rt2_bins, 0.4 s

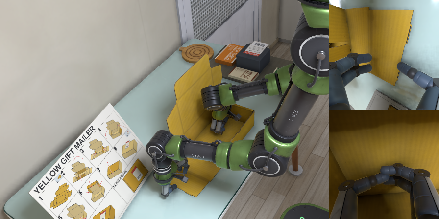R 495 -57 -3, 6 2 -100, 5 100 2, 0, tips 0 0 123, 12 2 125, -12 1 126. L 501 242 17, -2 -52 -85, 4 85 -52, 46, tips 0 33 128, 12 -30 131, -12 -30 131. Base. Camera -85 918 1114, 50 -57 -65, -82 -56 -14

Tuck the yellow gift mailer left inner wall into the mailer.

0 128 128 128 128 128 128 255 128 128 128 128 128 128 128 128 128 129 130 133 94 129 128 164 128 128 130 128 128 128 128 128 128 128 128 128
